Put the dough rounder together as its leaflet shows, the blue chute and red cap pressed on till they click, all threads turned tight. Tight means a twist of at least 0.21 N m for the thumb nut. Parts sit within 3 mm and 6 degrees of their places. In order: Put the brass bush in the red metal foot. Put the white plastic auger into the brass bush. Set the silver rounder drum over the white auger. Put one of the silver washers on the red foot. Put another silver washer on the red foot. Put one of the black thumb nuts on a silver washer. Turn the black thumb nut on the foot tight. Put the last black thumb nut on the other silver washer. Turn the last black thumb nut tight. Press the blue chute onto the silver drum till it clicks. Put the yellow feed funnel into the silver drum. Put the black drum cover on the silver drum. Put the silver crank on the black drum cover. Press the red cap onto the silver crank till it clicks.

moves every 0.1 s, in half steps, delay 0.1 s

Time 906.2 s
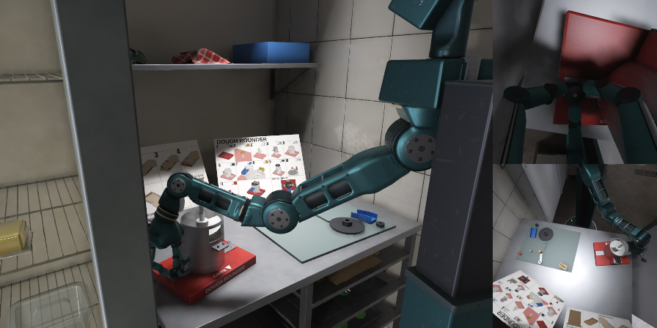C516 R445632449512599507587487547028t500479649i518511651m479512652e517587441

Rt500497502i504502501
Rt500496502i504502501m498501500
hold
R502496501t500497501
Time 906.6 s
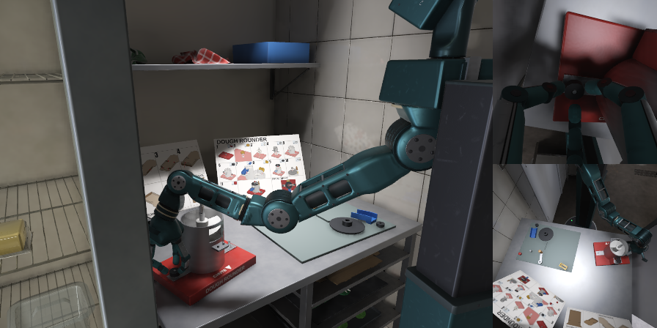C516 R445631449512599507587487547034t500475651i522513652m477513652e517587441

R502484501e500486500
R500472500e500470500
R500460500i501501500m499500500e500458500
R500452500e499454502
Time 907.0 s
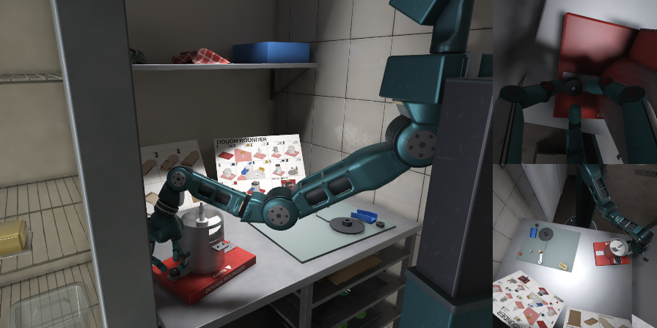C516 R445627449512599507587487547037t500473652i523513652m477513652e517581441

R500444500e497452501
R500450500e499454502
R502454501e500456500
R503458499e500456500
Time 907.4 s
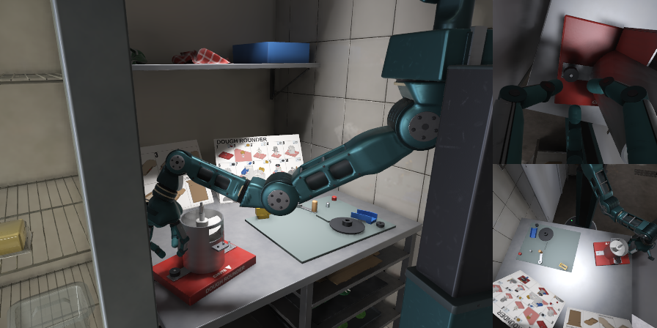C516 R445616449511599507587487547038t500473652i524514652m476514652e517571441

R500456500e500456500
R500458500e500456500
R500456500e500456500
R500458500e500456500
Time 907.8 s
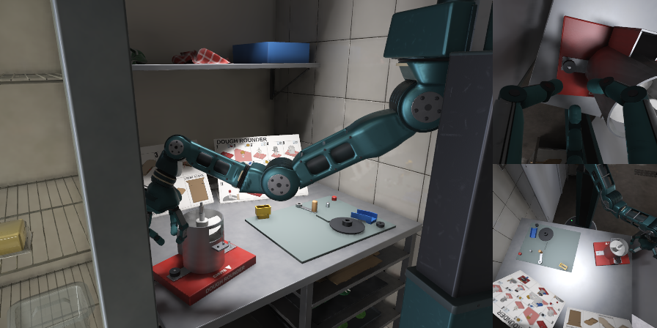C516 R445606449512599507587487547038t500473652i524514652m476514652e517562441

R500458500e500456500
R500460500e500458500
R500468500e502462501
R503480499e502474501
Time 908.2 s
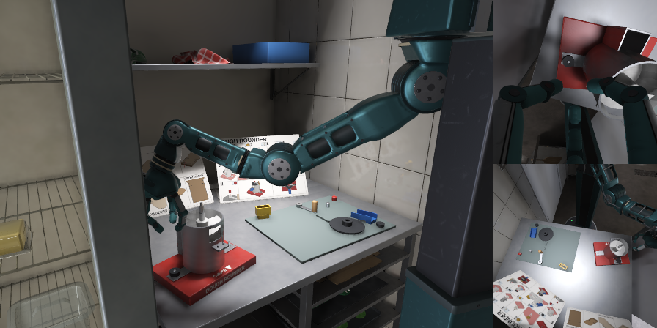C516 R445597449512599507587487547038t500473652i524514652m476514652e517553441

hold
R500500500
hold
hold
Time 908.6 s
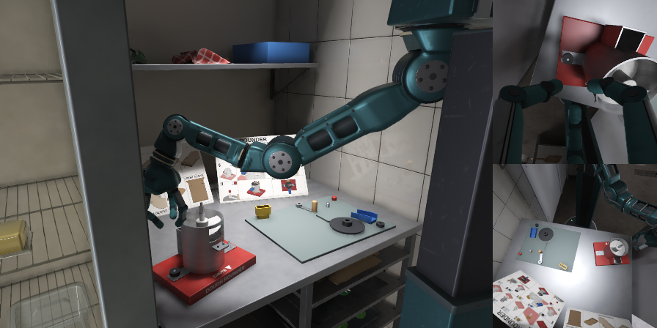C516 R445596449512599507587487547038t500473652i524514652m476514652e517551441

hold
R511488509496492502500t500494500i505503500m495503500
R523476521491484506500
R538466535490472513500
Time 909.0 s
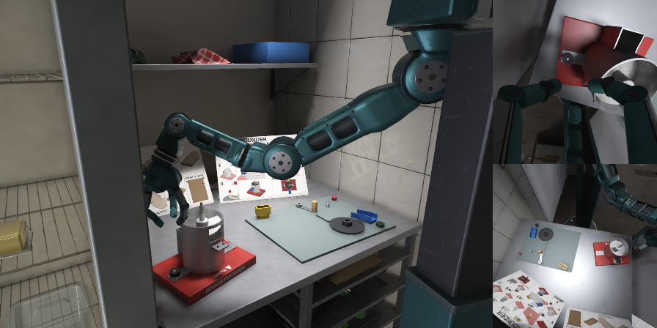C516 R447594451509599504585490552046t500468652i527516652m473515652e519553443

R551458543491462518500
R560460548497454524500m499501500
R568468551503452530500
R580486553511452532500
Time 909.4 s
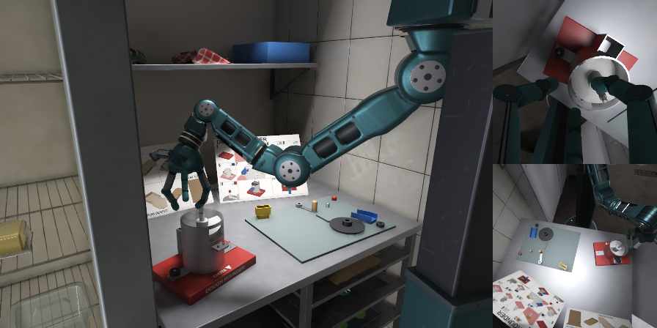C516 R459586460489599502565505576050t500467652i529517652m471517652e529562451

R588506559518456532500
R596532565528462531500
R597552571537468527500
R592562568546470521500
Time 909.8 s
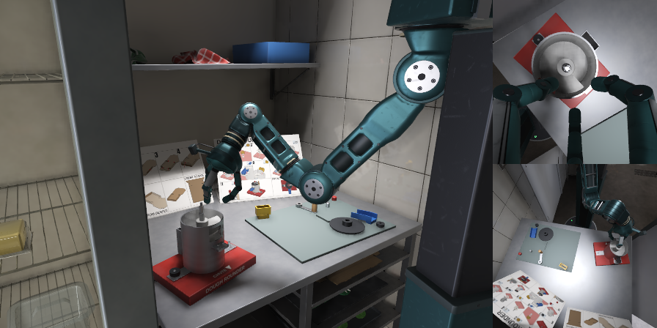C516 R478591475464592515539500592050t500467652i529517652m471517652e549577453

R584564563552468518500
R574560555555464510500
R566554549555462503500
R560548544555458498500
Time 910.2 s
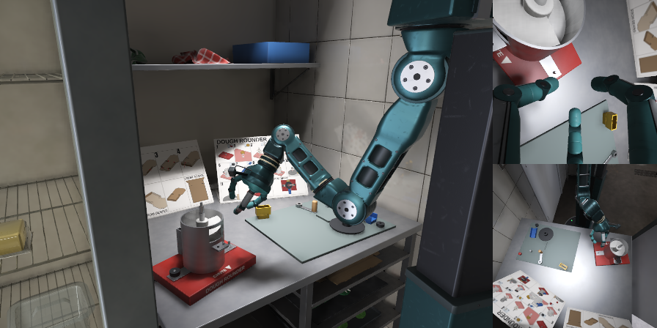C516 R494603487449578537515466593050t500467652i529517652m471517652e568586445

R558544540554456493500
R558538535552452487500
R559534534548450482500
R558530531544448478500
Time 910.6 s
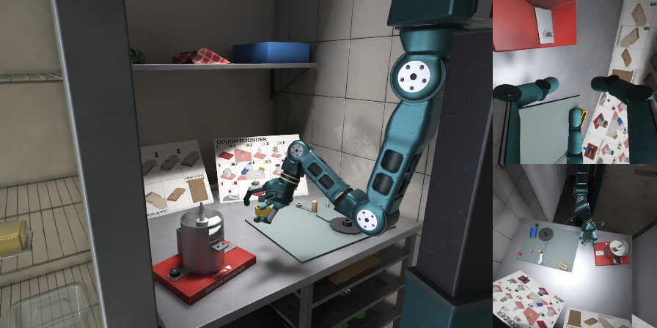C516 R507612496440566544482434573050t500467652i529517652m471517652e578589438

R558528531542448474500
R561528530538446472500
R562524529533444469500
R566522526528444466500
